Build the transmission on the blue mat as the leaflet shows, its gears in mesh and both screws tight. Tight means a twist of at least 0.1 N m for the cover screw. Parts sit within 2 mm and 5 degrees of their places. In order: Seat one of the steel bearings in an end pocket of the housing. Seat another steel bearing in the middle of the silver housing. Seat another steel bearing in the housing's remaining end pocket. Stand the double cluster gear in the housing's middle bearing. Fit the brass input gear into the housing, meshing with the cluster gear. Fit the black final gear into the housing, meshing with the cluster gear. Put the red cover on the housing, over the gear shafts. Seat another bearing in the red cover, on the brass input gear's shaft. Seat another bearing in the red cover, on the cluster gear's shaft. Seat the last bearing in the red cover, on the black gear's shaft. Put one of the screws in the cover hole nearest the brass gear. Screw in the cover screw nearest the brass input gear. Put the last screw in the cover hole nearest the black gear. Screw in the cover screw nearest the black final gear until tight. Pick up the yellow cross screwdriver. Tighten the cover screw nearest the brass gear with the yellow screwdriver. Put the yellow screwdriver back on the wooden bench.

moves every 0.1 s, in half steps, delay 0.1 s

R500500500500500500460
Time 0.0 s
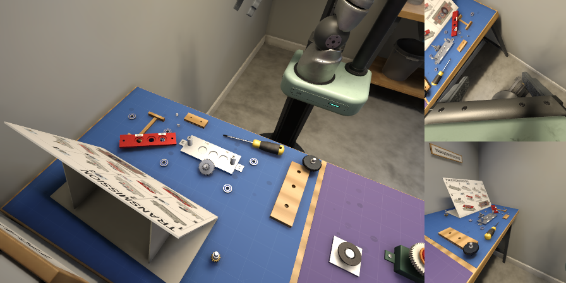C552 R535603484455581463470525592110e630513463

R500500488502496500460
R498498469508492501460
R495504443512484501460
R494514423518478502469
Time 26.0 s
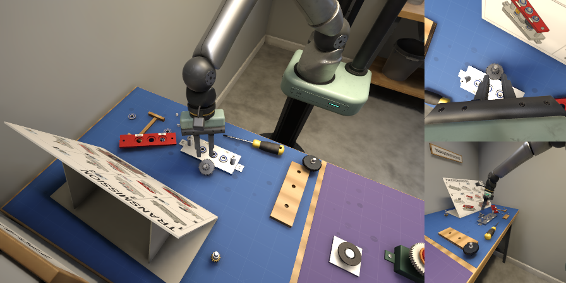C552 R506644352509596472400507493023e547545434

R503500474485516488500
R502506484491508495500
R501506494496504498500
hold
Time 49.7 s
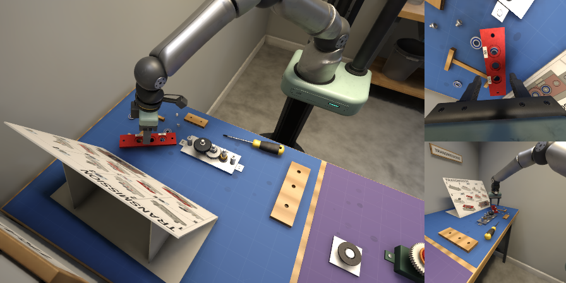C552 R460649374478598502518506402059e540560425

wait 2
R500514500
R500528500
R500532500
R500528500
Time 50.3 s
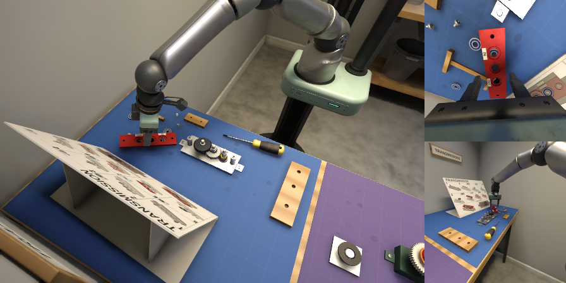C552 R460652374478598502518506402059e539561424

R500520500
R500514500
hold
hold
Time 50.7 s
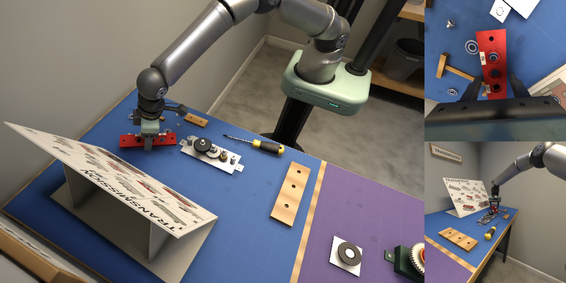C552 R460656374478598502518506402059e538563424

R500500500500500500460
R500500500500500500460
R500500500500500500460
R500500500500500500490
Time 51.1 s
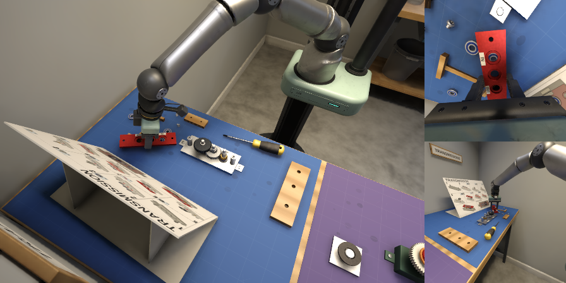C552 R460657374478598502518506402045e538563424

R500498500500500500490
R500480500500500500490
R502458498500502500500
R512438498500504500500
R527426495498510500500
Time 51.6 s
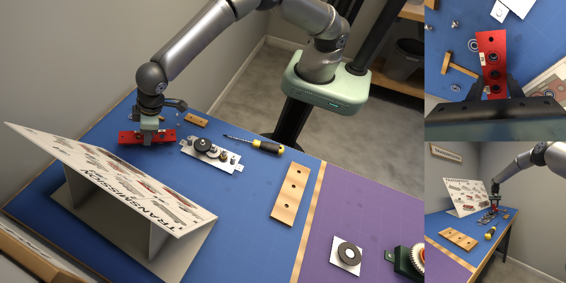C552 R460652374478598502517506402046e539561424

R554434491496520498500
R578454486497528496500e544442503
R593474481497534494500
R597484480497536494500
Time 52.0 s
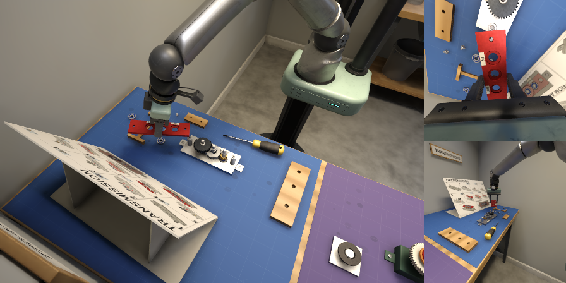C552 R474638371481598503500503400046e548550425

R599494480497536496500
R599502482497536496500
R593508483497534494500
R583512484497530494500
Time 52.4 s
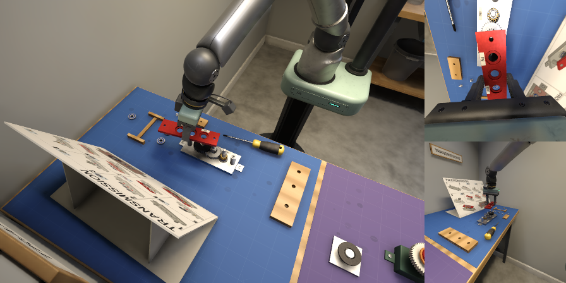C552 R496638367485599505472500404046e559540422

R568518486499524496500
R550520490500518498500
R527520495500510498500
R510518499498504500500
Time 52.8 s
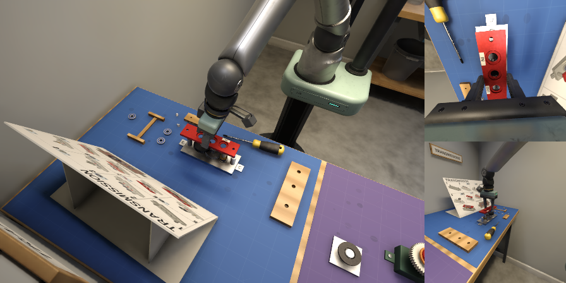C552 R509642364489599506457501410046e566536420

R502510500
hold
hold
hold
R500508500
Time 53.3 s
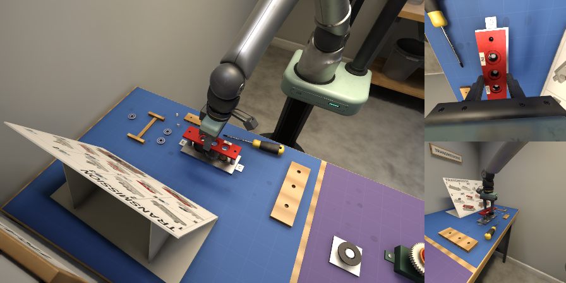C552 R510644364489599505456500410046e566537419

R500514500
R500516500e488508500
R500514500e490508501
R498512500
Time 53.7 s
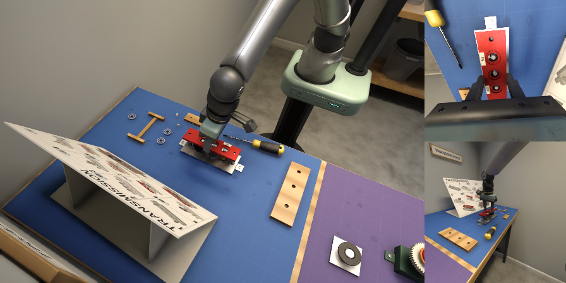C552 R510646364489599505456500410046e565538419

R500510498
R500508500
R500508500
hold
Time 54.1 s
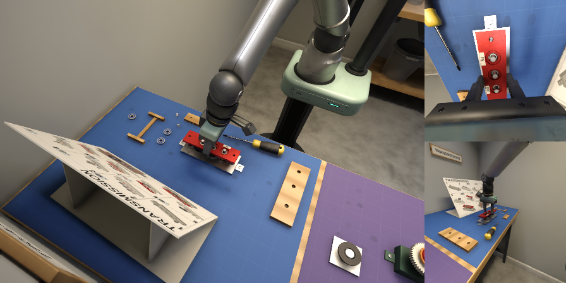C552 R510649364489599505456500410046e564539418

hold
R500502500
R500500500500500500512
hold
hold
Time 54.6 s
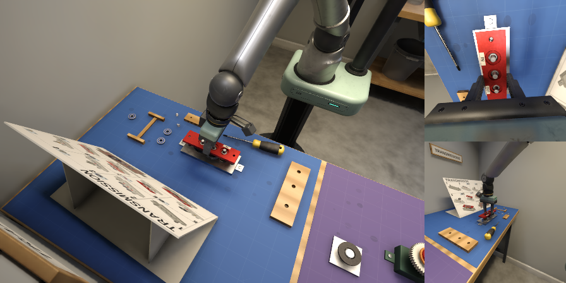C552 R510649364489599505456500410057e564539418

hold
R500498500
R500482502
R493466505500504500481
R467464520496520498500
